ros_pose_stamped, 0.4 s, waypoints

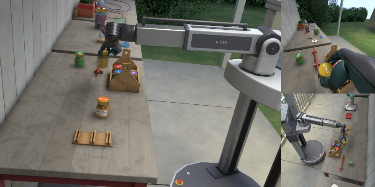R 619 -451 987, 30 -50 -81, -87 -49 -2, 41, tips 15 17 122, 24 74 123, 5 72 123, -8 29 64, -17 31 57. Base. Camera 1139 926 1523, -43 -78 -45, -90 42 12
pose: {position: {x: 0.6192, y: -0.4514, z: 0.9867}, orientation: {x: 0.820, y: -0.483, z: 0.271, w: 0.145}}
gripper: {position: 0.0411}
thumb: {thumb_x: 0.0150, thumb_y: 0.0167, thumb_z: 0.1221}
index: {index_x: 0.0238, index_y: 0.0735, index_z: 0.1231}
middle: {middle_x: 0.0054, middle_y: 0.0720, middle_z: 0.1228}
ring: {ring_x: -0.0078, ring_y: 0.0288, ring_z: 0.0643}
little: {little_x: -0.0170, little_y: 0.0310, little_z: 0.0566}
base: {forward: 0.0000, left: 0.0000, turn_left: 0.000}

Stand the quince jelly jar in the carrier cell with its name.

pose: {position: {x: 0.4996, y: -0.5334, z: 0.9760}, orientation: {x: 0.710, y: -0.635, z: 0.236, w: 0.194}}
gripper: {position: 0.0266}
thumb: {thumb_x: 0.0173, thumb_y: 0.0401, thumb_z: 0.1159}
index: {index_x: 0.0224, index_y: 0.0613, index_z: 0.1211}
middle: {middle_x: 0.0054, middle_y: 0.0616, middle_z: 0.1197}
ring: {ring_x: -0.0081, ring_y: 0.0291, ring_z: 0.0628}
little: {little_x: -0.0164, little_y: 0.0310, little_z: 0.0574}
base: {forward: -0.0001, left: 0.0002, turn_left: 0.000}
